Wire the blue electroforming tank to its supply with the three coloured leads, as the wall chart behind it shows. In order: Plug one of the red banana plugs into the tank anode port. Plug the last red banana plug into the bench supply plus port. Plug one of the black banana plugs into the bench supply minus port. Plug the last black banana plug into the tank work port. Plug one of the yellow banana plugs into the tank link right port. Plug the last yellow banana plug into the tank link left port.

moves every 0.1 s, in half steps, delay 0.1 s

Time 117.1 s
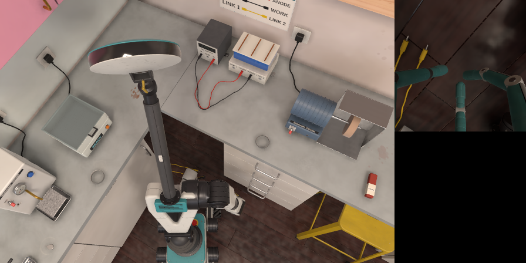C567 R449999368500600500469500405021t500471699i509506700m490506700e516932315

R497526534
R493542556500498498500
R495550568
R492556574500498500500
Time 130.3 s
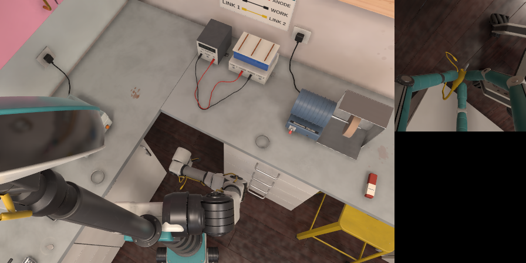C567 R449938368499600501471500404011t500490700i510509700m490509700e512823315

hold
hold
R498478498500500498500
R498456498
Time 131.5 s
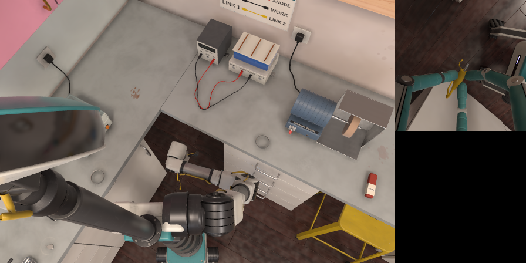C567 R449905368502600505470505405011t500490700i510509699m490509700e523819316

R498372506506498498500e516484519
R499372510506496496500e510484523
R499372516506494496500
R499372518506494496500
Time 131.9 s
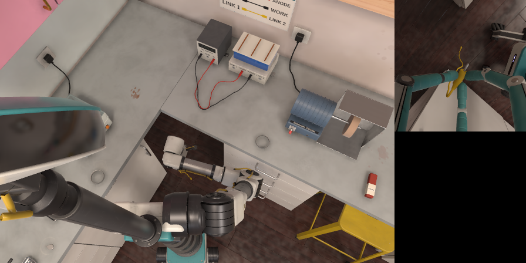C567 R450882370503600509471510405011t500490700i510509699m490509700e527816319

R500374522506494496500
R500374524506492496500e513452567
R500374526506490496500e525424590
R500374526506490496500e534398605
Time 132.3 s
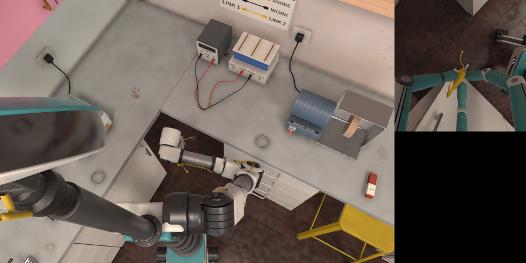C567 R450859375504599514476515404011t500490700i510509699m490509700e528811327

R502374524506490498500e536384603
R500374524506490498500e534374597
R500374522508490499500e531364589
R498372520508490499500e526354580
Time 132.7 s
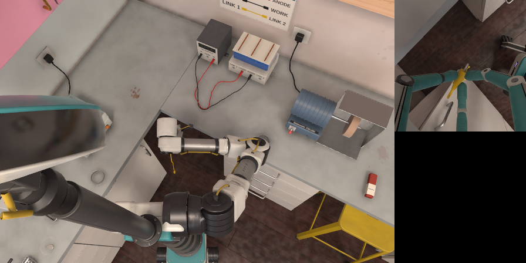C567 R450837380504598519482520404011t500490700i510509699m490509700e533792346

R499372516508492499500e525346568
R499370512510492499500e522338556
R497372510510492499500e521334542
R498372506512492497500e516332529
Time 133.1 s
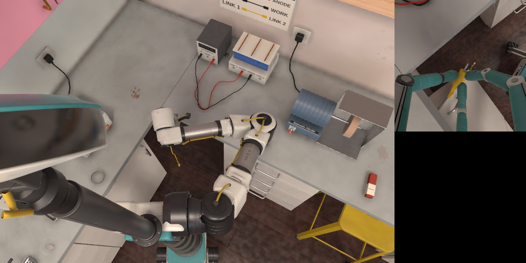C567 R450814384504596526488527404011t500490700i510509699m490509700e537764360

R498370504512492499500e515340513
R496370502512492499500
R496370502512492499500e506384495
R496372502512492499500e509378485
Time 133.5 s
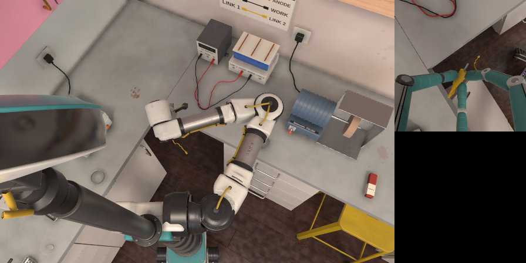C567 R450791385503594534493534406011t500490700i510509699m490509700e538736364

R496370504514492499500e508382479
R496372502514492499500e508404477
R496372502514492499500e508406471
R496372504516492499500e509402463
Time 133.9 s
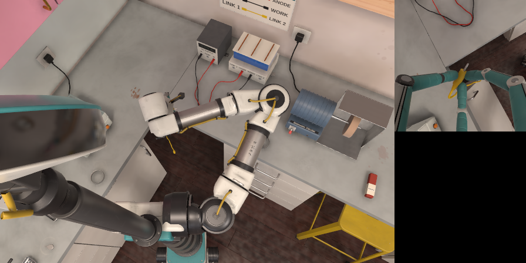C567 R450767387501590543498543410011t500490700i510509699m490509700e539715361

R494372505518494499500e507412462
R494372505518494499500e505430466
R493374509518494499500e505440468
R493374511520494500500e508428456
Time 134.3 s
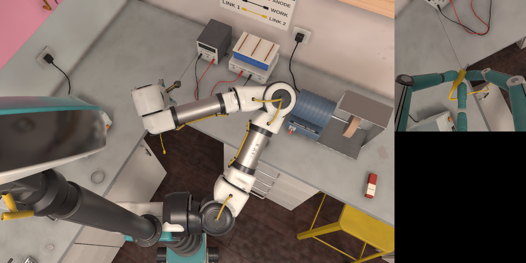C567 R449744389499585552501552415011t500490700i510509699m490509700e539699355

R493374511522496500500e508430454
R493374509524496502500e505442458
R493380509522496502500e502458470
R493386513522496500500e500468478
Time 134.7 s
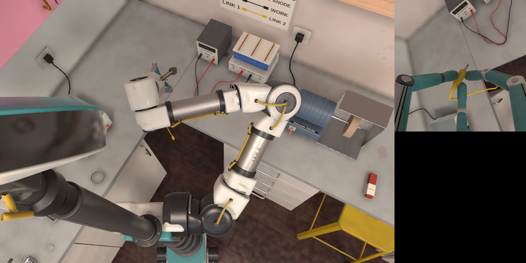C567 R448721392497578563503563422011t500490700i510509699m490509700e539686348

R493398513520496500500e500472480
R493408509518496499500
R496420506516496501500
R496430506514498501500
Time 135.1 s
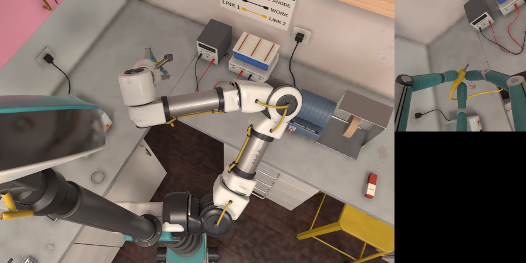C567 R448703395495570571505572430011t500490700i510509699m490509700e537680344

R496446506512498501500
R494458504
R496472502506498500500
hold
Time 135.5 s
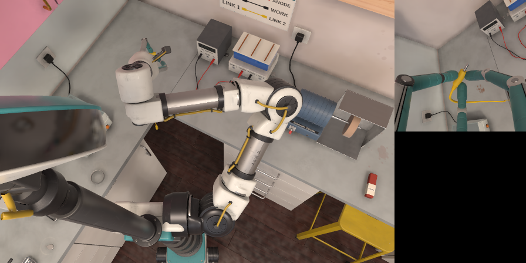C567 R447693397494565575506576435011t500490700i510509699m490509700e537678343

hold
R496498496
hold
hold
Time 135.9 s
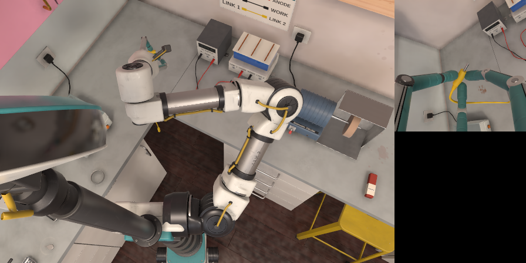C567 R447692397494565576506576436011t500490700i510509699m490509700e537677343

hold
R496498496
R494498496
hold
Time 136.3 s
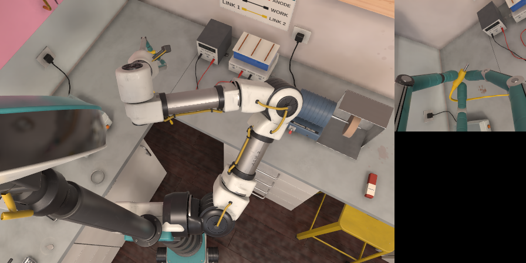C567 R447692397494565576506576436011t500490700i510509699m490509700e537677343

R494498496
hold
hold
hold
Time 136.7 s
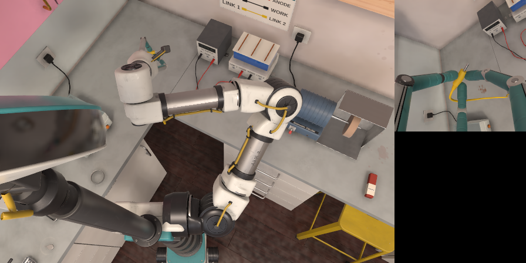C567 R447692396494565576506576436011t500490700i510509699m490509700e536677343

hold
hold
hold
hold
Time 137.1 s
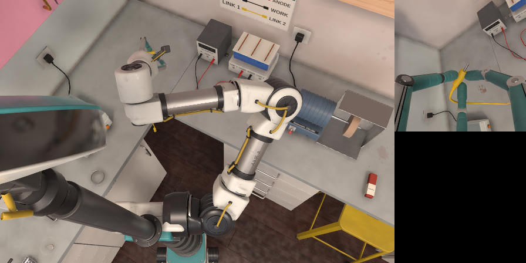C567 R447692396494565576506576436011t500490700i510509699m490509700e536677343

hold
hold
hold
hold
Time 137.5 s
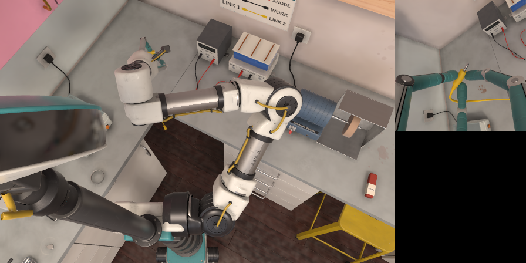C567 R447692396494565576506576436011t500490700i510509699m490509700e536677343

hold
hold
hold
hold
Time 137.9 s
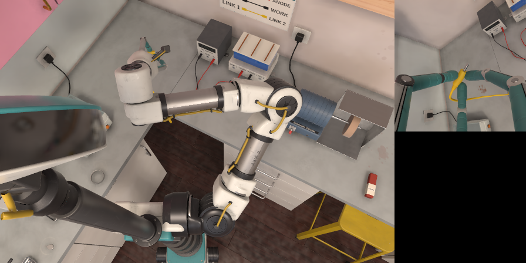C567 R447692396494565576506576436011t500490700i510509699m490509700e536677343

hold
hold
hold
hold
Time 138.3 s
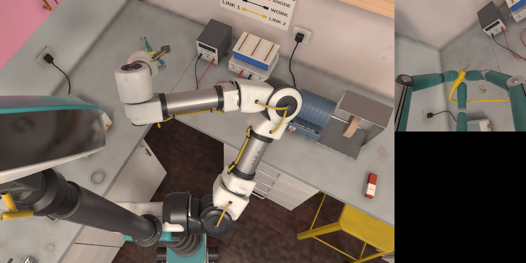C567 R447692396494565576506576436011t500490700i510509699m490509700e536677343

hold
hold
hold
hold
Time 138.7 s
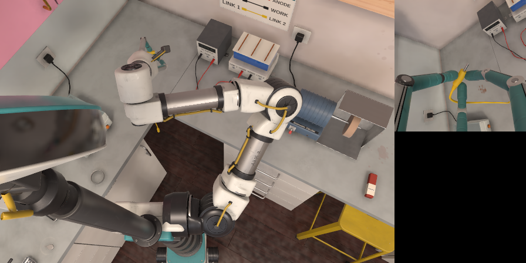C567 R447692396494565576506576436011t500490700i510509699m490509700e536677343

hold
hold
hold
hold
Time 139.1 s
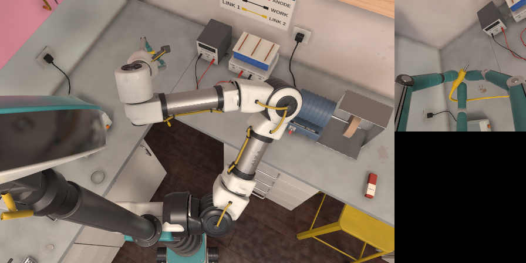C567 R447692396494565576506576436011t500490700i510509699m490509700e536677343

hold
hold
hold
hold
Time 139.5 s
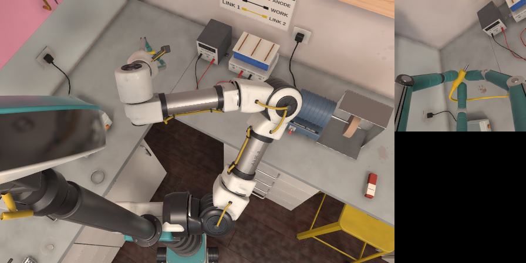C567 R447692396494565576506576436011t500490700i510509699m490509700e536677343

hold
hold
hold
hold
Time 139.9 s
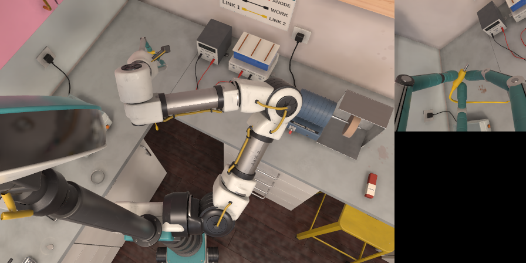C567 R447692396494565576506576436011t500490700i510509699m490509700e536677343

hold
hold
hold
hold
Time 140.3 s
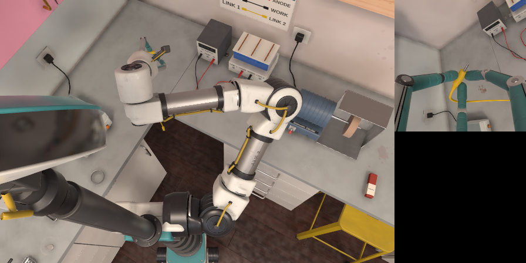C567 R447692396494565576506576436011t500490700i510509699m490509700e536677343

hold
hold
hold
hold
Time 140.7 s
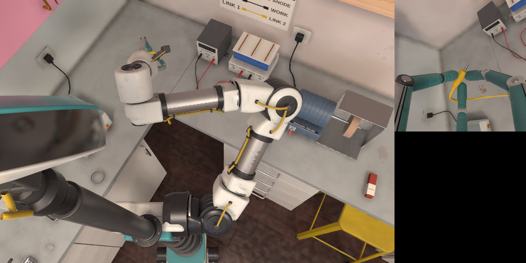C567 R447692396494565576506576436011t500490700i510509699m490509700e536677343

hold
hold
hold
hold
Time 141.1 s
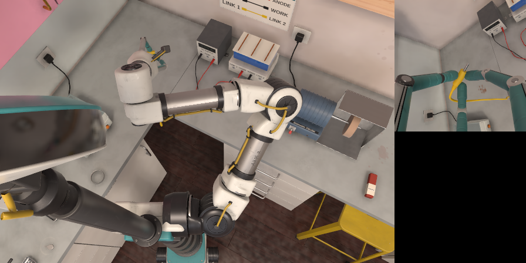C567 R447692396494565576506576436011t500490700i510509699m490509700e536677343

hold
hold
hold
hold
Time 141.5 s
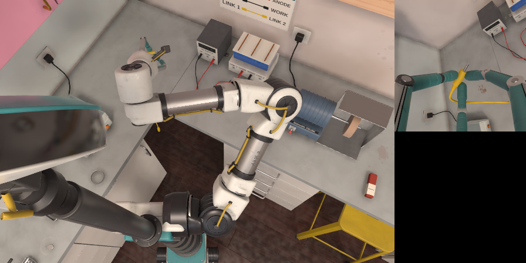C567 R447692396494565576506576436011t500490700i510509699m490509700e536677343

hold
hold
hold
hold
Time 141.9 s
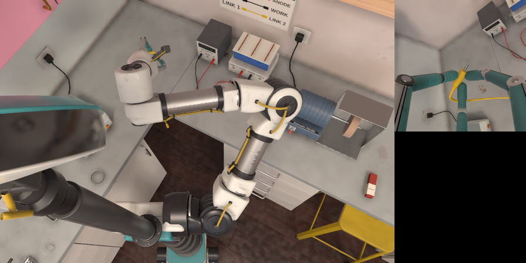C567 R447692396494565576506576436011t500490700i510509699m490509700e536677343

hold
hold
hold
hold
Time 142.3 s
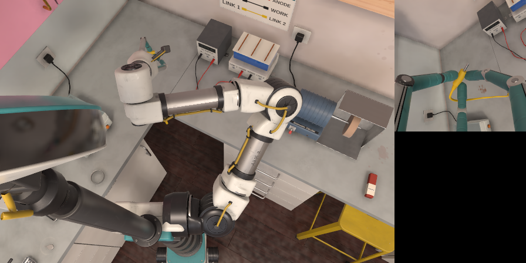C567 R447692396494565576506576436011t500490700i510509699m490509700e536677343

hold
hold
hold
hold
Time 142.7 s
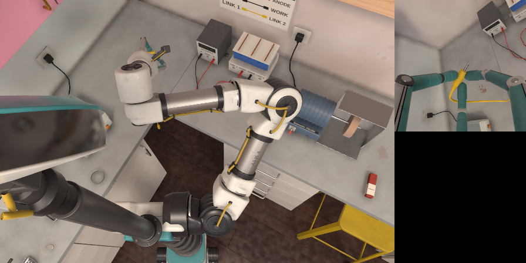C567 R447692396494565576506576436011t500490700i510509699m490509700e536677343

hold
hold
hold
hold
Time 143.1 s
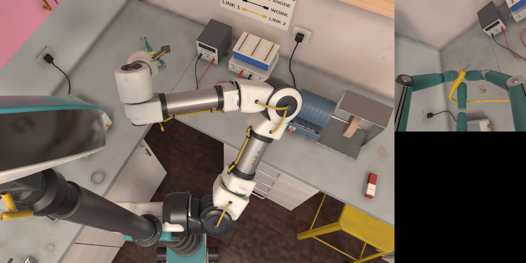C567 R447692396494565576506576436011t500490700i510509699m490509700e536677343

hold
hold
hold
hold
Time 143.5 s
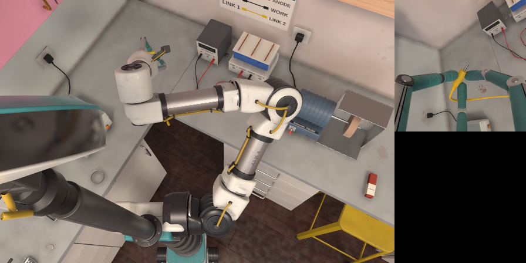C567 R447692396494565576506576436011t500490700i510509699m490509700e536677343

hold
hold
hold
hold
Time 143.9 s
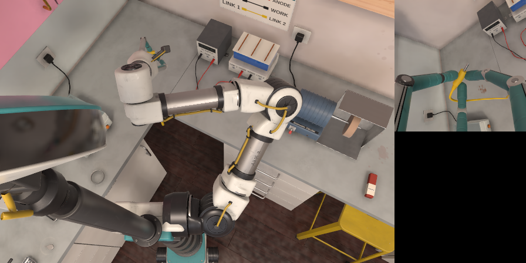C567 R447692396494565576506576436011t500490700i510509699m490509700e536677343

hold
hold
hold
hold
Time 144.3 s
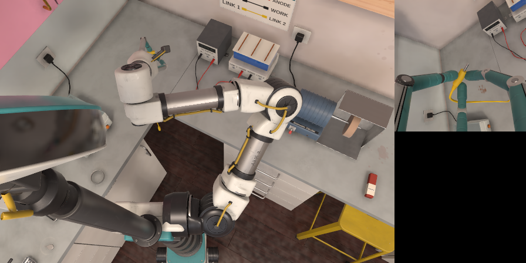C567 R447692396494565576506576436011t500490700i510509699m490509700e536677343

hold
hold
hold
hold
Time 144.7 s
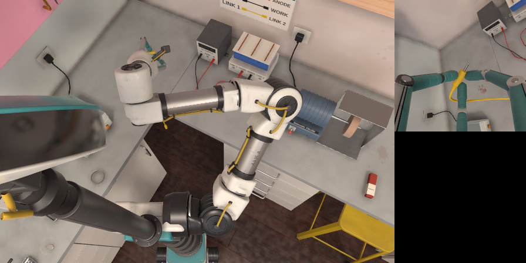C567 R447692396494565576506576436011t500490700i510509699m490509700e536677343

hold
hold
hold
hold
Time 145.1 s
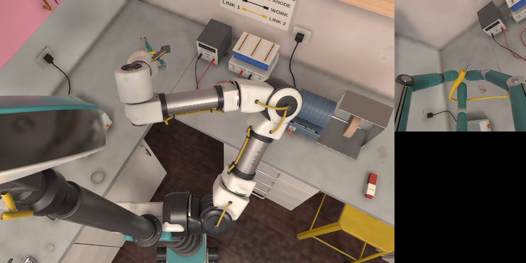C567 R447692396494565576506576436011t500490700i510509699m490509700e536677343

hold
hold
hold
hold
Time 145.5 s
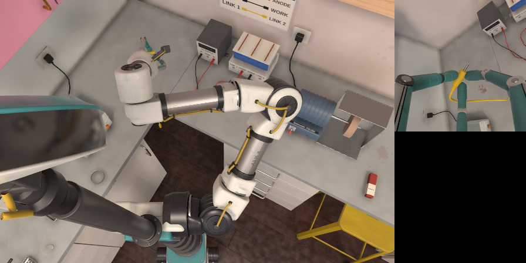C567 R447692396494565576506576436011t500490700i510509699m490509700e536677343

hold
hold
hold
hold
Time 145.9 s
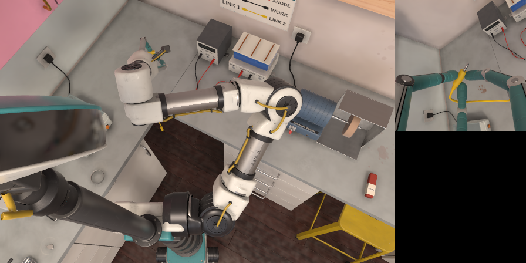C567 R447692396494565576506576436011t500490700i510509699m490509700e536677343

hold
hold
hold
hold
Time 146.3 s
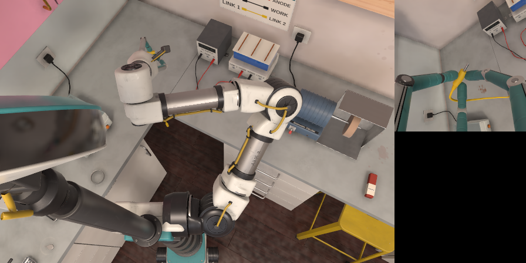C567 R447692396494565576506576436011t500490700i510509699m490509700e536677343

hold
hold
hold
R496494498
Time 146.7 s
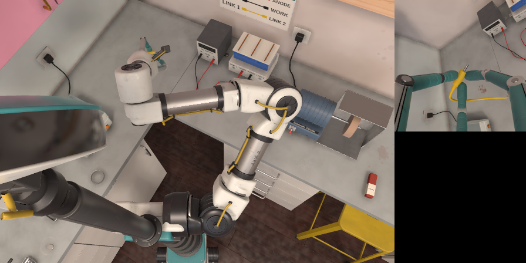C567 R447692396494565576506576436011t500490700i510509699m490509700e536677343

R496488498
R496480500502500500500
R496474504504500500500
R493470511
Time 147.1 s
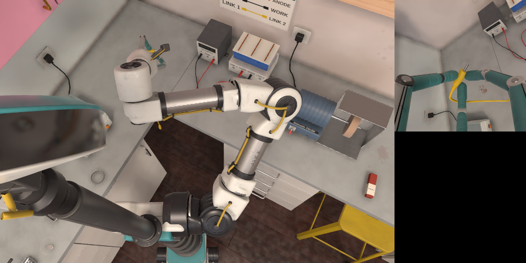C567 R447690397494564576506577436011t500490700i510509699m490509700e536677343

R490468519506498500500
R487466531506498500500
R487466541508498501500
R486468551508498501500
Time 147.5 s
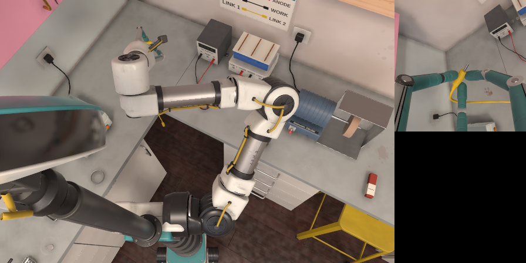C567 R445684401493562578506579438011t500490700i510509699m490509700e534676343

R483468561510496501500e491506509
R480468573512496501500
R479468581512496501500
R476472592512496501500
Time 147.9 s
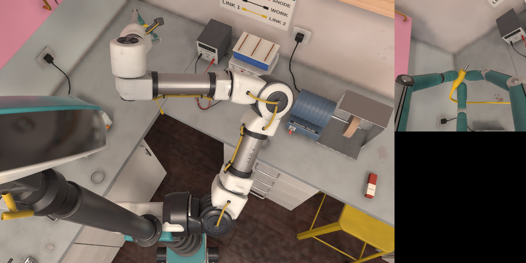C567 R443678414491557581507582443011t500490700i510509699m490509700e531676345

R474478602512496503500
R471486612512496503500
R471492616512496501500e469524532
R472498620512496501500e467524531
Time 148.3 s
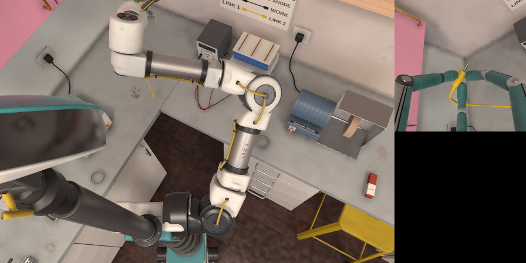C567 R438675433488553584507585448011t500490700i510509699m490509700e525679350

R472500620514496501500
R472506618512496503500
R473510616512496503500
R475518608510496503500
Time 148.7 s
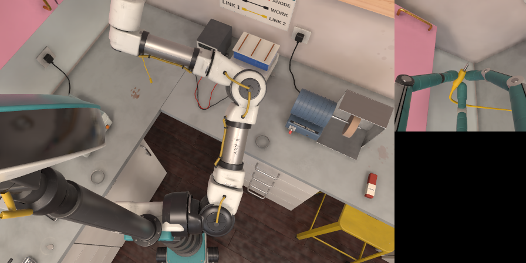C567 R433675456486547587508588453011t500490700i510509699m490509700e517683356

R478528597508496501500
R483536583506496500500
R488542571
R493550558
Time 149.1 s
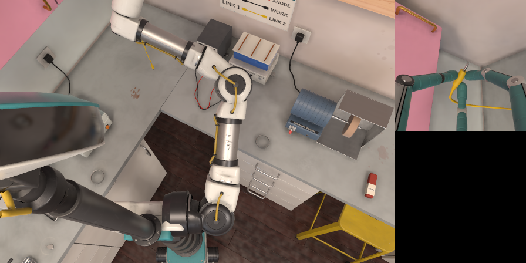C567 R430681474484544588509590456011t500490700i510509699m490509700e509689362

R500556544502498500500e499532518
R506564529498498500500
R515566513496498500500
R522574498494500500500
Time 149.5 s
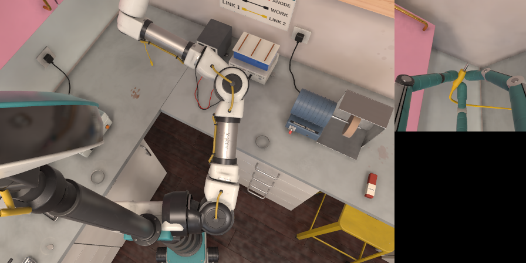C567 R430692482483545588509589456011t500490700i510509699m490509700e507695365

R527578486492500499500
R534582473488502499500
R539582461486502497500
R544582453486502497500
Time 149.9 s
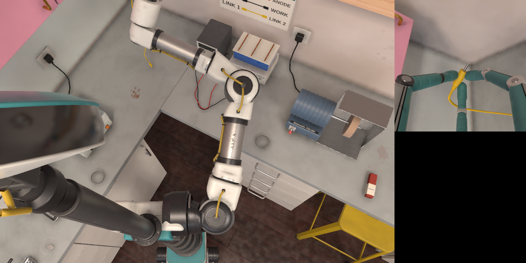C567 R436707480483550585509587451011t500490700i510509699m490509700e515701366

R548580450486502497500e567524485
R552578448484502497500
R555576446484502497500
R557574442484502497500
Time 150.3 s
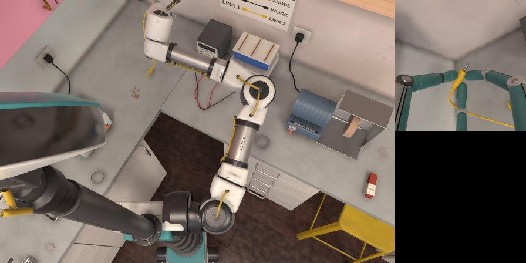C567 R445722471485557581510582444011t500490700i510509699m490509700e528706364

R559576443484502497500
R561578443482504497500
R561578445482504497500
R563578445482502497500
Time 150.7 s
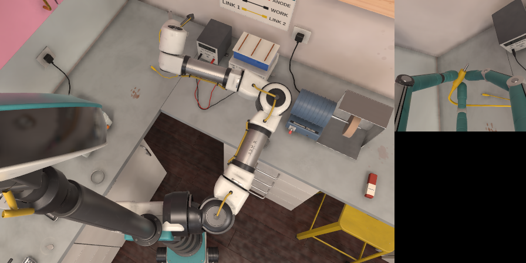C567 R457737461488565575510576436011t500490700i510509699m490509700e540711360

R565580445482502497500
R566582447482502497500
R566582449480504496500e557526462
R568584451480504496500e555526460
